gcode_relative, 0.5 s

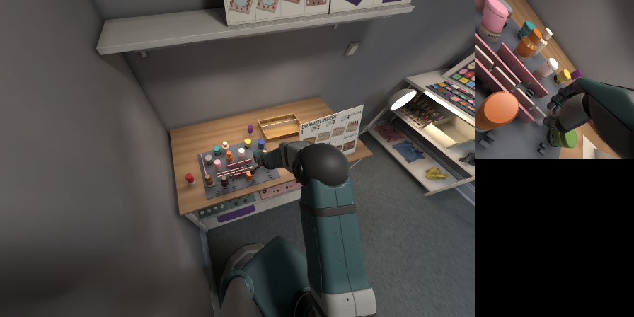R 360 526 67, 13 -5 -99, 34 94 0, 14, tips 15 32 124, 24 61 125, 6 61 125. Base. Head 53 58. Camera -18 228 851, 32 43 -84, 80 -61 0

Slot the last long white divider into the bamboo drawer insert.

G91 G1 X-0.5 Y-0.3 Z-21.3
